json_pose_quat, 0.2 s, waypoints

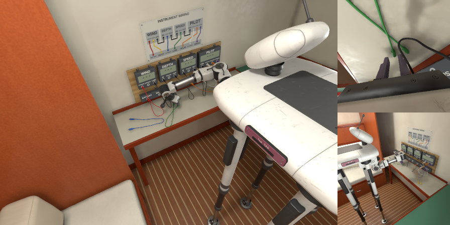R 747 130 848, 26 -43 -86, 85 52 0, 25. Base. Camera -185 524 1705, 69 -24 -68, -42 -90 -11
{"arm": {"position": [0.747, 0.130, 0.848], "rotation": [0.228, 0.471, 0.842, -0.129], "gripper": 0.025}, "base": [0.000, 0.000, 0.000]}

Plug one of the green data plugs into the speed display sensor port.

{"arm": {"position": [0.752, 0.120, 0.830], "rotation": [0.227, 0.476, 0.840, -0.130]}}
